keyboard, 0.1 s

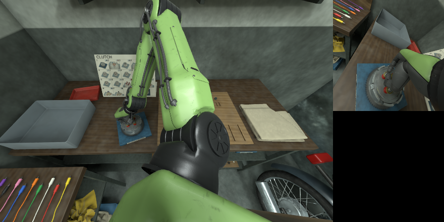R -225 539 331, 3 100 -1, -96 3 26, 0, tips 18 35 107, 19 55 109, 7 45 63, -10 43 56. Base. Head -66 52. Camera 633, 0 79 61, 100 0 0

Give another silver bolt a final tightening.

> e1
